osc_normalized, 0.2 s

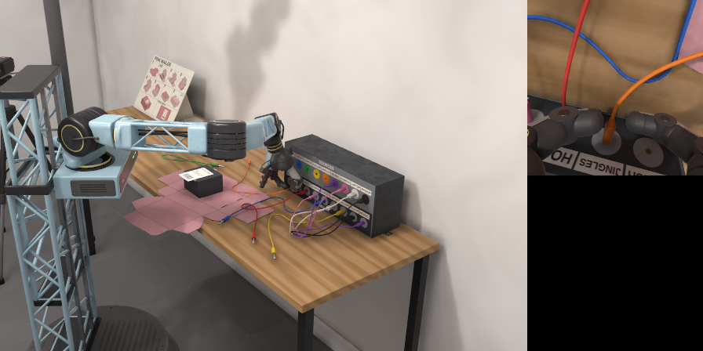R 734 252 42, 30 4 -95, -65 74 -17, 21, tips 0 -24 157, 30 125 157, 0 21 160, -30 124 157. Base. Camera 611 -1929 1112, 1 91 -42, 100 -1 0

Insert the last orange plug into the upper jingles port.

[-0.002, -0.001, 0.004, 0.000, 0.000, 0.000, 0.74, 0.000, 0.006, 0.000, 0.000, 0.000, 0.000, 0.000, 0.000, 0.000, 0.000, 0.000, 0.000, -0.002, 0.000, -0.001]
